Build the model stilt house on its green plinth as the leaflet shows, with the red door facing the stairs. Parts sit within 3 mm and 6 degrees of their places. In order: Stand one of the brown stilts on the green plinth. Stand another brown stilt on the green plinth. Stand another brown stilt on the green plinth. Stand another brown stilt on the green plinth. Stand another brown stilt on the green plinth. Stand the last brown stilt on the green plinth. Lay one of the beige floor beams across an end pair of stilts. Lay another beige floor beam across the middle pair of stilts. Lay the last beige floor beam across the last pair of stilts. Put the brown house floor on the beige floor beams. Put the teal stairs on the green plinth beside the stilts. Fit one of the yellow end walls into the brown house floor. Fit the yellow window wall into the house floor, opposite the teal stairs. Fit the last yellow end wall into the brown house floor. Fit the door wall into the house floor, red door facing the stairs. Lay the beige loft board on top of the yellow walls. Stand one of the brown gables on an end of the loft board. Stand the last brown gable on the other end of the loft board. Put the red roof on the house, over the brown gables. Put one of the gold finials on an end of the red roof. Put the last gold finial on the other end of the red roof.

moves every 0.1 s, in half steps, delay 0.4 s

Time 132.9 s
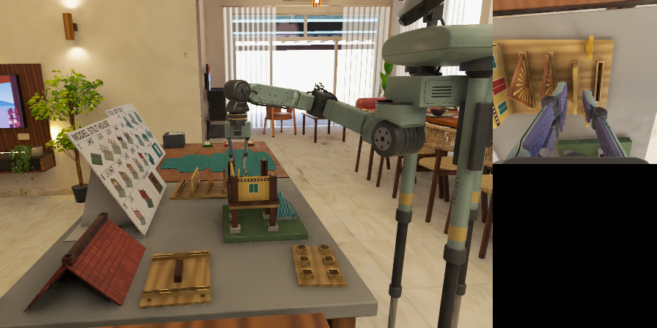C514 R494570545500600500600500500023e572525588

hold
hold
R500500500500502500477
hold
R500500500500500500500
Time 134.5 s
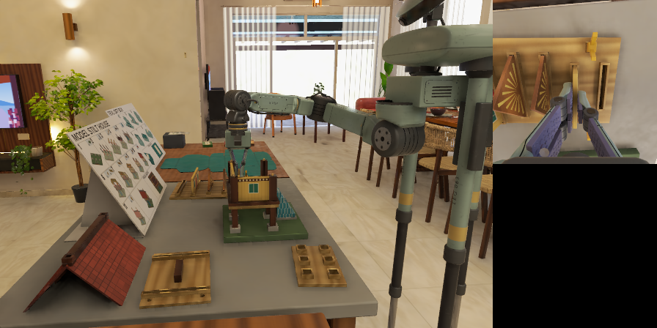C514 R494578545500600500600500499005e572528589

R505460465500528500500
R507460456500536500500
R506458452500540500500
R508456451500540500500
R508456451499538498500
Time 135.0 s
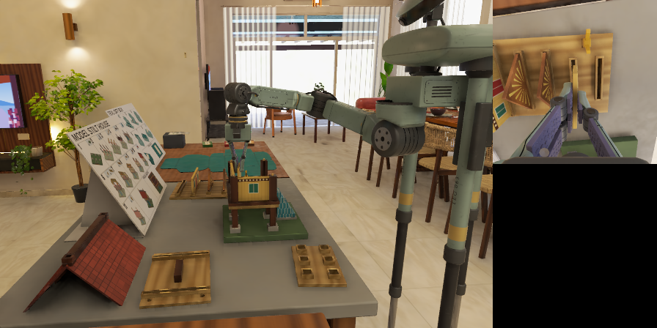C514 R494571542500600500600500492005e571524588

R507458454499538498500
R506458452500540500500
R506458452500540500500
R506458452498540501500
R507460454498540501500
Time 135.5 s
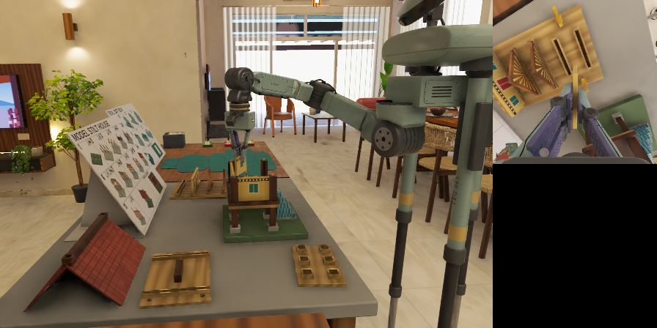C514 R496559530500600500591500459005e568515583

R508462451500540500500e486472473
R508462451500540500500e476490475
R506466452500540500500e478490476
R506470455500538500500e484480473
R506474452500538500500e477490474
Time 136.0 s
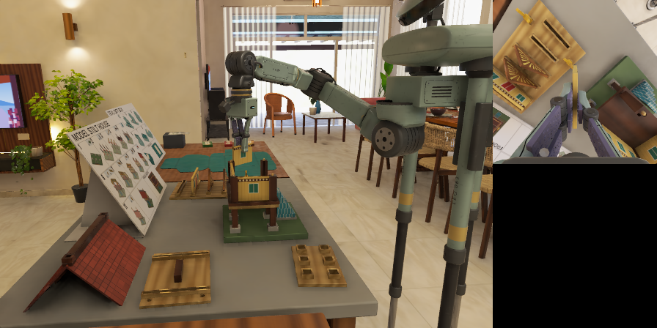C514 R498548517500600500570500429005e565505576

R506478452500540500500e476496475
R506486452499540498500e478496476
R507490454500538500500e475504478
R507500461498532501500e478506483
R503510470498526501500e488500488
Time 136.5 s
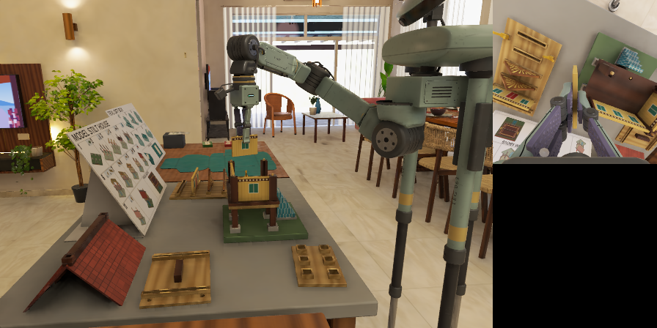C514 R500539504500600500540501408005e559501569

R502508485500514500500
hold
R500500500
hold
R500502500
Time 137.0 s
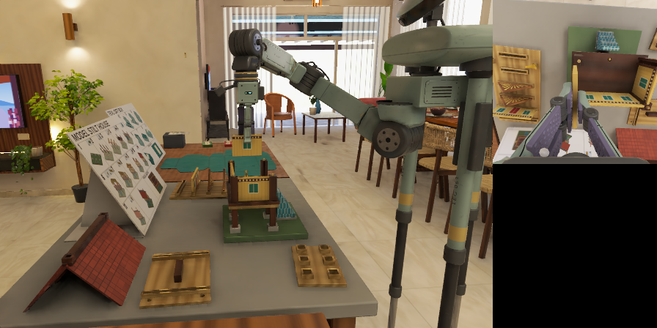C514 R501538493500600500509500400005e553501563

R500508500
R500516500500502500500
R500522500
R500524500
R500534500
R500544500
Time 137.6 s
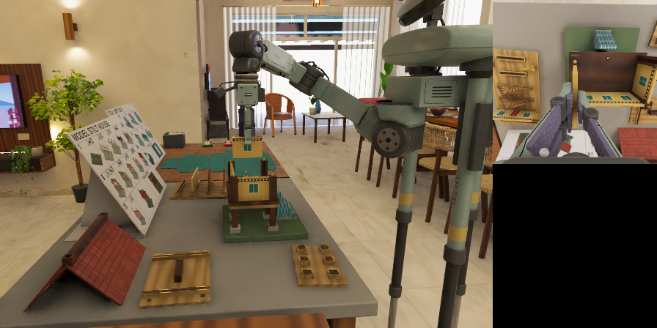C514 R501539492500600500508500400005e553501563

R500550500
R500548500
R500538500
R500528500
R500514500
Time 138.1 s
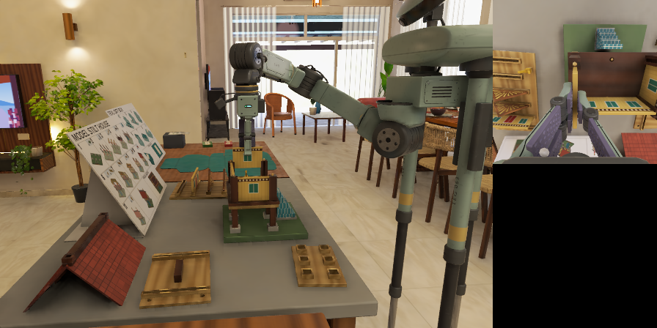C514 R501548492500600500507500400005e552504565

hold
hold
R500502500500500500514
hold
hold
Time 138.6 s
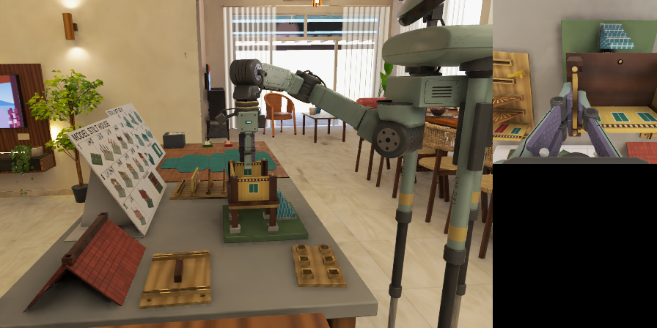C514 R501556492500600500507500400005e552507566

hold
hold
hold
hold
hold
